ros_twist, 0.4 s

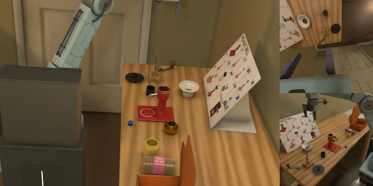R 360 -410 382, -1 1 -100, -4 100 1, 72. Camera -1380 -253 1064, 84 -5 -53, -1 -100 7

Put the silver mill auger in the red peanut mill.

twist: {linear: {x: 0.114, y: 0.014, z: -0.124}, angular: {x: -0.03, y: 0.23, z: 0.60}}
gripper: {position: 0.032}
